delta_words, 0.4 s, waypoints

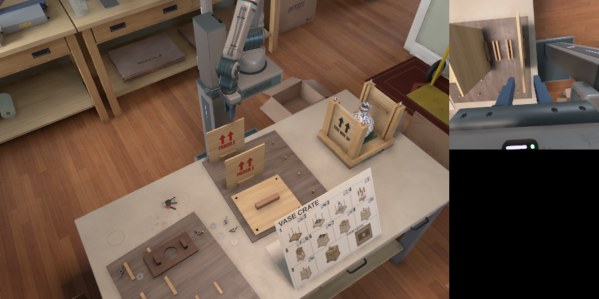R -34 1079 1100, -1 100 0, -47 0 88, 34. Base. Camera 1361, -4 77 64, 100 5 0

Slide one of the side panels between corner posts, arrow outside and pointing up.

R left 2 down 99 near 6 B500500500
